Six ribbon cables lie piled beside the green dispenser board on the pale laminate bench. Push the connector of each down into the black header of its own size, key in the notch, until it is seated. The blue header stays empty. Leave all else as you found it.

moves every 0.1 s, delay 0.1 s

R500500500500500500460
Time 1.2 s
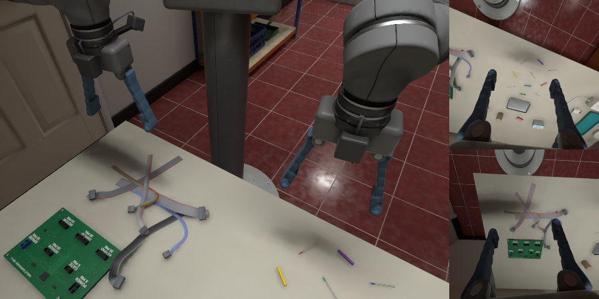C545 R445601372500600500593500462124e375542417 L540602325500600500593500462124e599553382

R500509492506508496460
R500523480516521489460
R500536469524533483500
R501543464526540480460
R501544463525544479460
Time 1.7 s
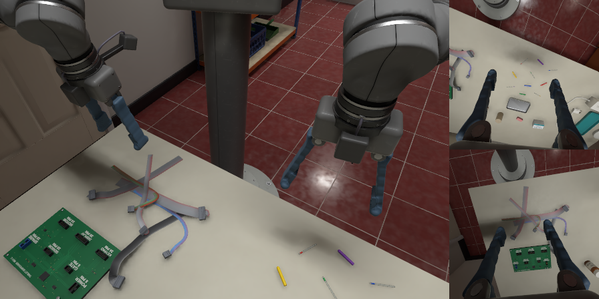C545 R445609366514598517581499441084e378546415 L540602325500600500593500462124e599553382

R502544462523546478460
R502545464520546479460
R502546469517544481460
R501545477512534486466
R500542486507522491500
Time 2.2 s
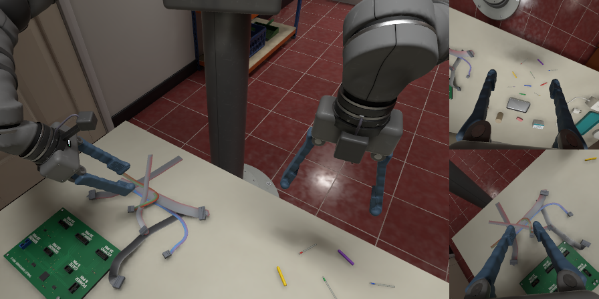C545 R446627352555580524531507405036e384560414 L540602325500600500593500462124e599553382

R500532493
R501521498
R501510499
hold
hold
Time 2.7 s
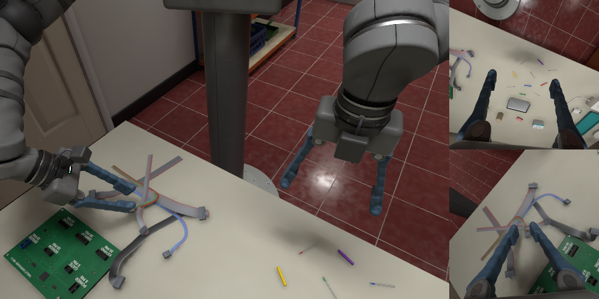C545 R446638349562576519518510402026e386568415 L540602325500600500593500462124e599553382

hold
R499508500500501500497
R499515500499501500500
R499520499
R499519499
R499515499
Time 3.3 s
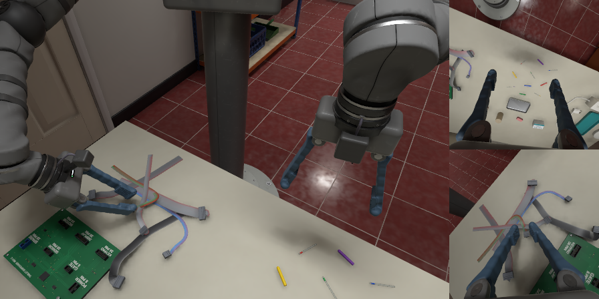C545 R446642349562576518518509402023e387570416 L540602325500600500593500462124e599553382

R500512500
hold
R501504500
hold
hold
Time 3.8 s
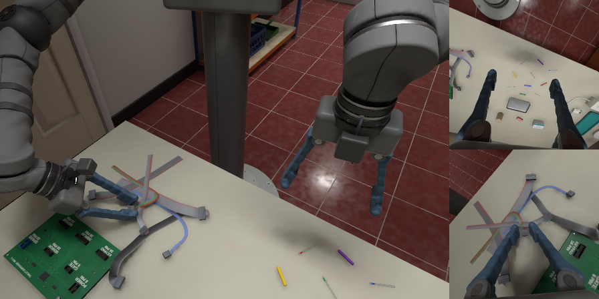C545 R446646349562576518517509402023e389572415 L540602325500600500593500462124e599553382

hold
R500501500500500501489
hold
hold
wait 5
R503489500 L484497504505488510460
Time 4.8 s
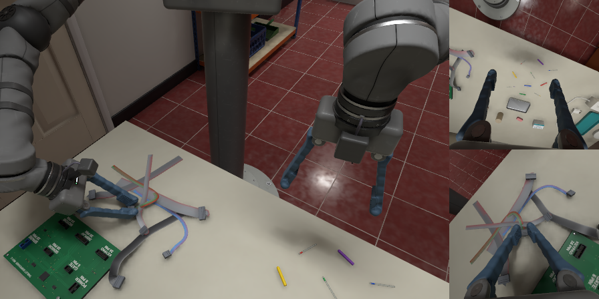C545 R446646349562577518517509402014e389572415 L540602325500600500593500462124e599553382

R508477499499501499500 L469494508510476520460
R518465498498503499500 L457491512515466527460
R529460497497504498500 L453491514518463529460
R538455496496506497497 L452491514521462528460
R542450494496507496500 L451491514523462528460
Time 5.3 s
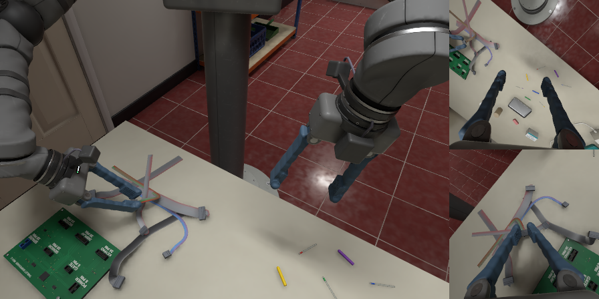C545 R451637348563577515515507401015e385569416 L528600328474596509596527495084e600554383

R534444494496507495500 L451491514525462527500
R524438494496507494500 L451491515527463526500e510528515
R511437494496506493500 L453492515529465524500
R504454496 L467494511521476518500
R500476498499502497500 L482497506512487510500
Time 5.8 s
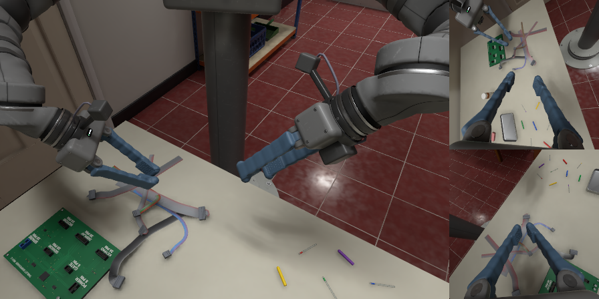C545 R464614346568573503505500400011e380561417 L508597334435574515568548555044e603563388

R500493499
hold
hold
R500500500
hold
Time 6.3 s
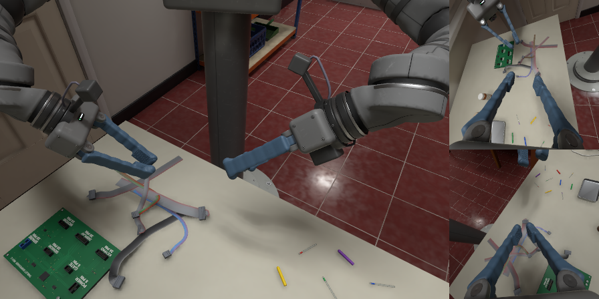C545 R464608345570572501503499400011e379559418 L504596336427567515557547568044e604566389

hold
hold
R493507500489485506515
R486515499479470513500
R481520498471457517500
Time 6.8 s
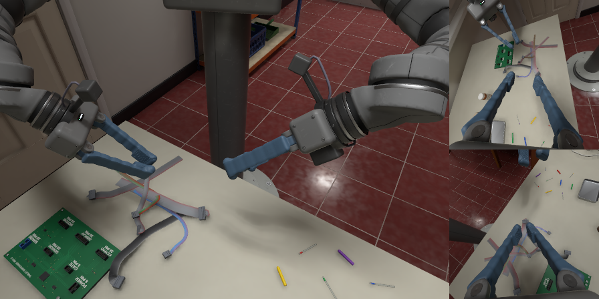C545 R463608345569572502506497400011e379559418 L504596336427566515557547568044e604566389

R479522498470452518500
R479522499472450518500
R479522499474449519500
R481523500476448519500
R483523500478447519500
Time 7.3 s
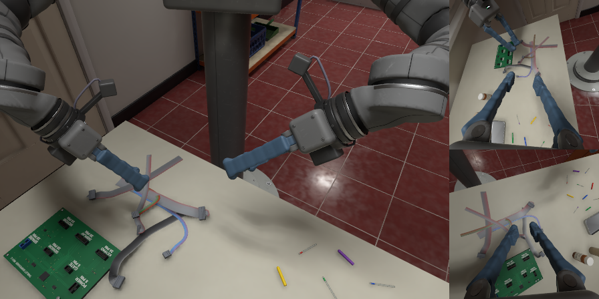C545 R455617345545589507569470434026e385559413 L504596336427567515557547568044e604566389

R486525501481446519500
R488526501483446519500
R490528502486447519500
R492531502489450518500
R495534502492462515500
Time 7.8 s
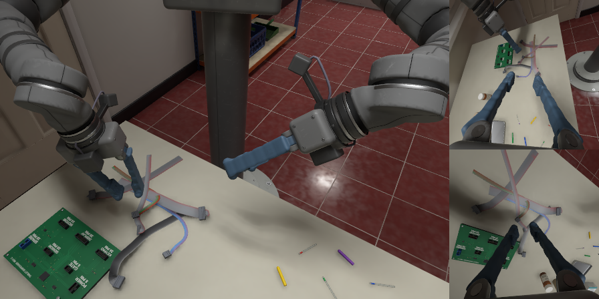C545 R449627345515599504598485510026e390562410 L504596336427566515557547568044e604566389

R497535501495476510500
R498528501498488505500
R499518500
hold
hold
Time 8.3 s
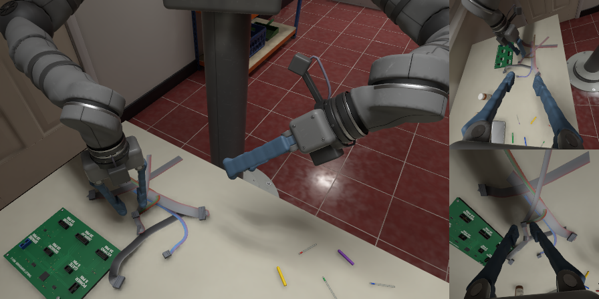C545 R447640345500600500589500545026e395568410 L504596335427566515557547567044e604566389

hold
hold
R500499499504519497500
R501498499509537495500
R501497498513551494500
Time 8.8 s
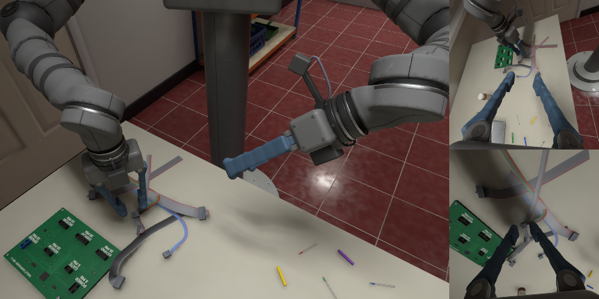C545 R447640345502600502593498537026e395568410 L504596336427566515557547567044e604566389

R501497499516555494500
R501496500517556495500
R501496500518556496500
R502496501519555497500
R502497502520555497500
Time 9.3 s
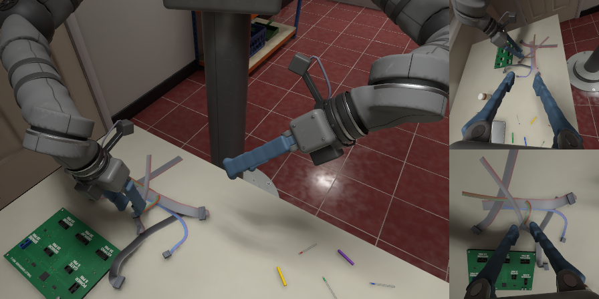C545 R448639345517597518590492458026e398565407 L504596336427567515557547568044e604566389

R503498502520552498500
R503500502519547499500
R503503501513532499500
R502504501507517500500
hold
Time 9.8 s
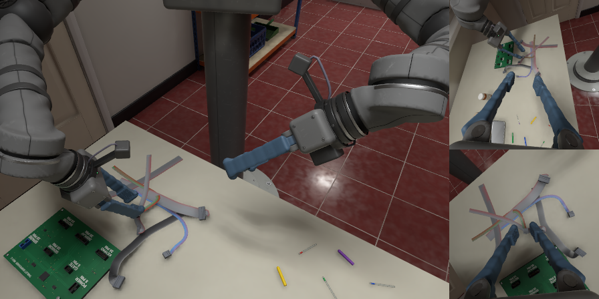C545 R449639346534591525546507412026e398563406 L504596335427566515557547568044e604566389

hold
R500501500
hold
hold
hold
R500509499498501498497
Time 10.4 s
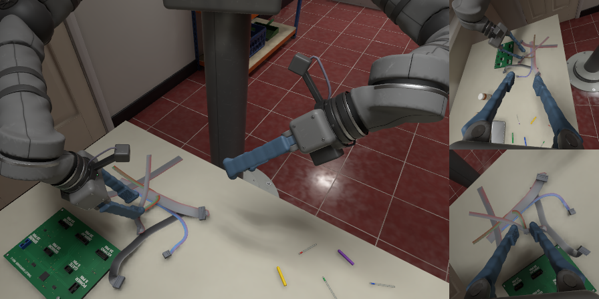C545 R449640346534590525544508411026e398564406 L504596336427566515557547568044e604566389

R500517499497502498500
R500521500497503498500
R500519500
R500513500498501499500
hold
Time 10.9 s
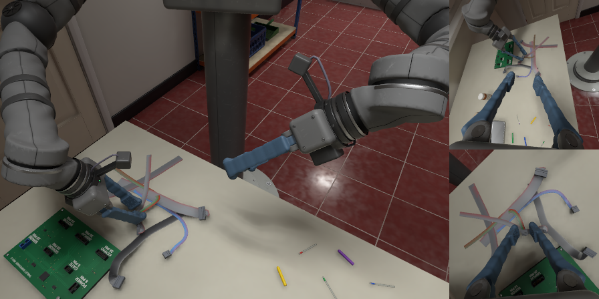C545 R449646346537590522542505409023e397567408 L504596336427566515557547568044e604566389

hold
hold
hold
R499501500500500500488
hold
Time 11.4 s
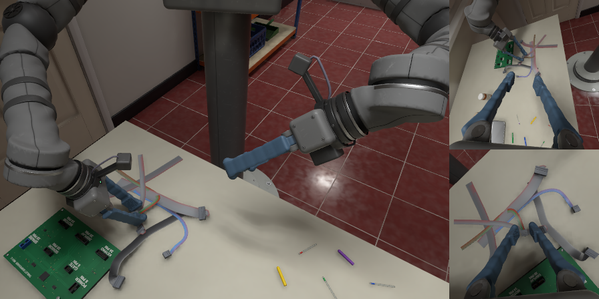C545 R449647346538590521542503409023e397569409 L504596336427566515557547568044e604566389

hold
hold
hold
R501500500
hold
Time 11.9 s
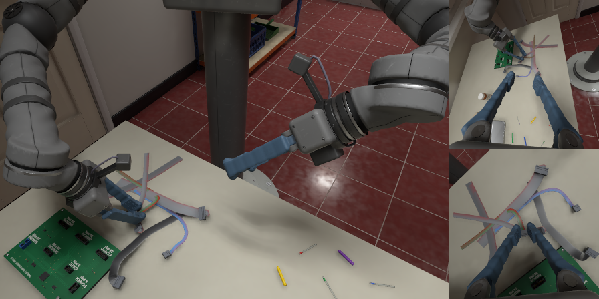C545 R449647346538590521542503409014e397569409 L504596336427566515557547568044e604566389

hold
hold
hold
R500500500
hold
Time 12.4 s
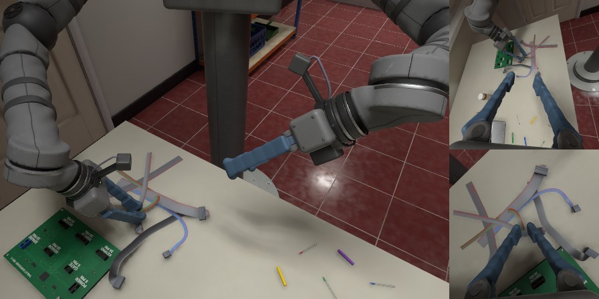C545 R449647346538590521542503409014e397569409 L504596336427566515557547568044e604566389

hold
R502488500500501500500 L485496505511488505500
R506476500500502500500 L469492510521476510500
R516464499500505499500 L457490515530469514500
R527458498500508498500 L455489515532469516500
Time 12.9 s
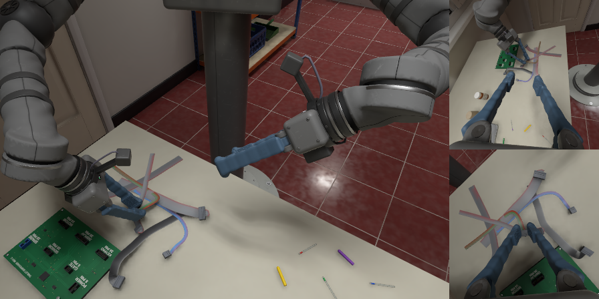C545 R450643346538590520541503409014e396567409 L498595337421560512542540581044e605567390

R534451497500511496500 L457490514531472516500
R534445497501513496500 L460492512528476515500
R524439497501514495500 L464493510523481514500
R514434498502514495500 L468496508519485512500
R503432498503513494500 L472498506514489509500
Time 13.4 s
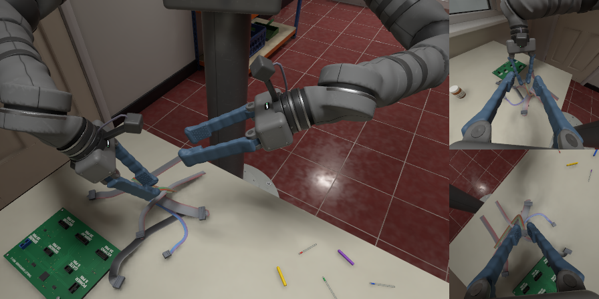C545 R462621344545589513525502403014e392559408 L481591343408540501504507600044e605574394

R498433498503512494500 L476500505510493506500
R496440498503511495500 L480503502
R496449499503509496500 L484504501
R496461500502506497500 L489504500501499501500
R498472500502504497500
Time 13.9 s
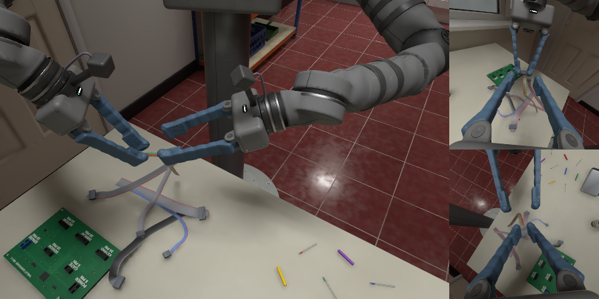C545 R461596344552585508508504400014e385546410 L472592344406533498496495600044e601578394

R499484500
hold
hold
hold
R500500500
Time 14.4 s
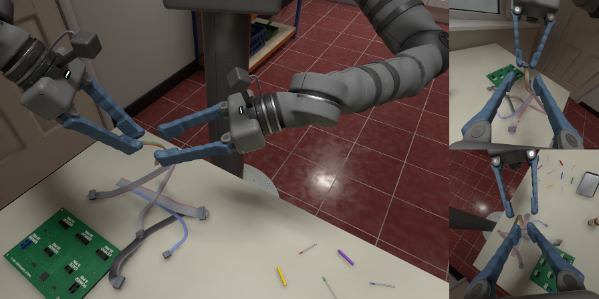C545 R461590344554584508506505400014e383543410 L471592344406533497495495600044e600578394

hold
hold
hold
hold
hold
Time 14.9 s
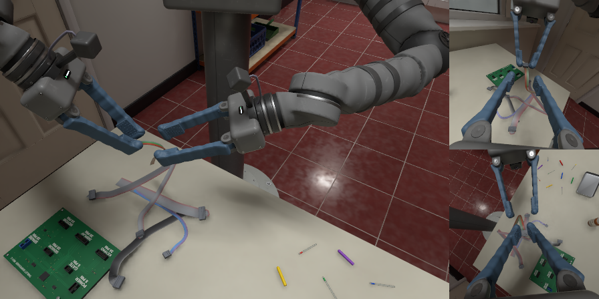C545 R461590344554584508506505400014e383543410 L471592344406533497495495600044e600578394

hold
hold
hold
hold
hold
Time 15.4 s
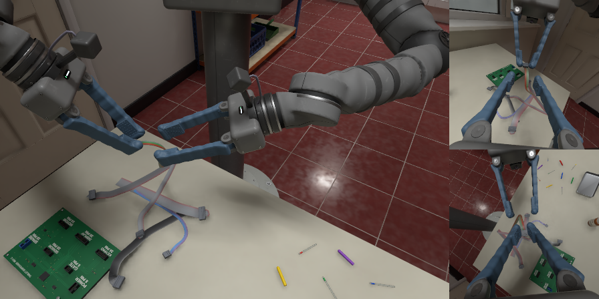C545 R461590344554584508506505400014e383543410 L471592344406533497495495600044e600578394

hold
hold
hold
hold
hold
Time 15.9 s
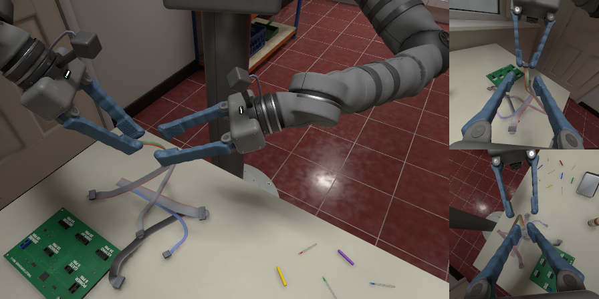C545 R461590344554584508506505400014e383543410 L471592344406533497495495600044e600578394

hold
hold
hold
hold
hold
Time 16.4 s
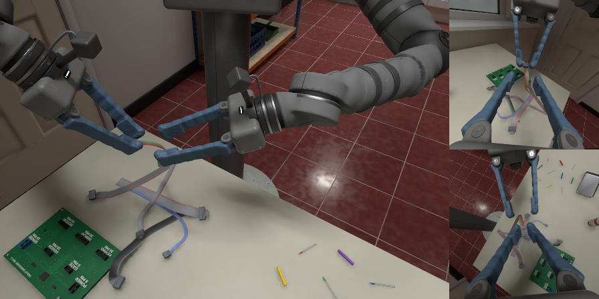C545 R461590344554584508506505400014e383543410 L471592344406533497495495600044e600578394

hold
hold
hold
hold
L489501502502500496486
L480503503503500493500
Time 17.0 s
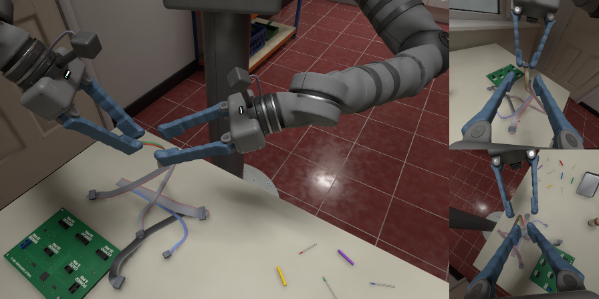C545 R461590344554584508506505400014e383543410 L471592344406533497495495600044e600578394

L478503503503500493500
L485503502
hold
hold
hold
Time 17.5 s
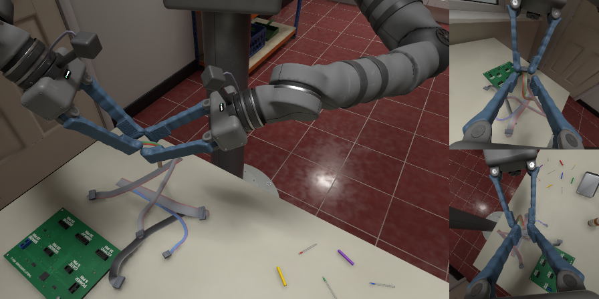C545 R461590344554584508506505400014e383543410 L464593345408540498495492600030e596575389

hold
L499500500500500500470
hold
L500500500
hold
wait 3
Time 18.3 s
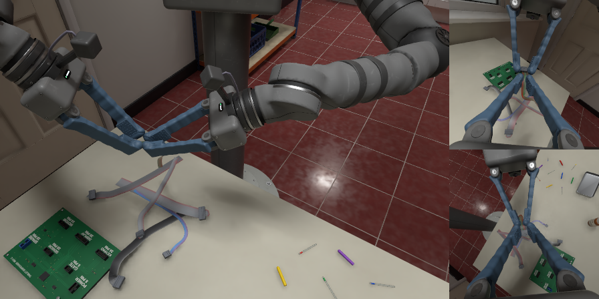C545 R461590344554584508506505400014e383543410 L464593345408540498495492600000e596575389

hold
hold
hold
hold
hold
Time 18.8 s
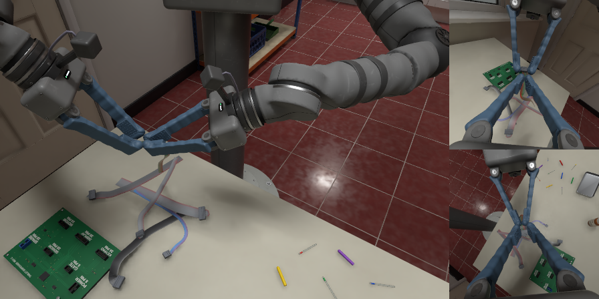C545 R461590344554584508506505400014e383543410 L464593345408540498495492600000e596575389

hold
hold
hold
hold
hold
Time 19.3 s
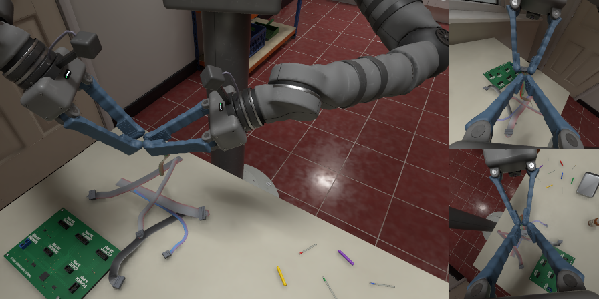C545 R461590344554584508506505400014e383543410 L464593345408540498495492600000e596575389

hold
hold
hold
hold
R500500500500501500515
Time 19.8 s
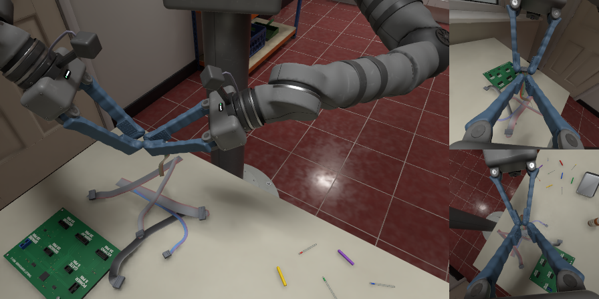C545 R461590344554584508506505400014e383543410 L464593345408540498495492600000e596575389

hold
hold
hold
R498500500500499498500
R491500499504498487500
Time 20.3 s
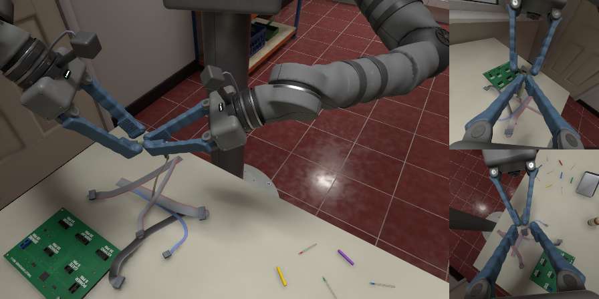C545 R461590344554584507505505400029e383543410 L464593345408540498495492600000e596575389

R483500498507497475500
R479501498507498469500
R481500498505499469500e497539512
R486500499502500476500e499534510
R490500499500500484500e502527507
